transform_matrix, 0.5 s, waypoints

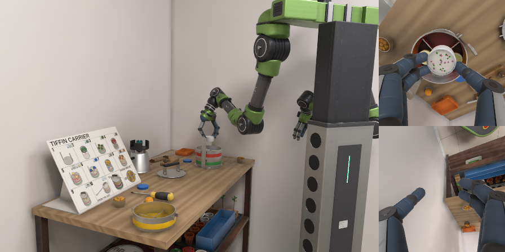R 324 -159 1011, 25 7 -97, -48 87 -6, 56, tips 0 -37 145, 12 36 146, -12 36 147. L 524 308 999, -7 -6 -100, 2 100 -6, 39, tips 0 28 145, 12 -30 147, -12 -25 146. Base. Camera -1168 1070 1342, 92 -35 -15, -35 -94 2
right matrix: -0.839 -0.483 0.249 0.324 -0.483 0.873 0.067 -0.159 -0.249 -0.064 -0.966 1.011; gripper: 0.056; thumb: 0.000 -0.037 0.145; index: 0.012 0.036 0.146; middle: -0.012 0.036 0.147
left matrix: -0.997 0.021 -0.074 0.524 0.026 0.998 -0.062 0.308 0.072 -0.064 -0.995 0.999; gripper: 0.039; thumb: 0.000 0.028 0.145; index: 0.012 -0.030 0.147; middle: -0.012 -0.025 0.146
base: 0.000 0.000 0.000

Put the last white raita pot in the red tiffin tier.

right matrix: -0.839 -0.483 0.249 0.325 -0.483 0.873 0.067 -0.159 -0.249 -0.064 -0.966 1.011; index: 0.012 0.036 0.147
left matrix: -0.997 -0.009 -0.077 0.513 -0.004 0.997 -0.073 0.299 0.078 -0.072 -0.994 0.986; gripper: 0.024; thumb: 0.000 0.020 0.143; index: 0.012 -0.020 0.145; middle: -0.012 -0.021 0.145
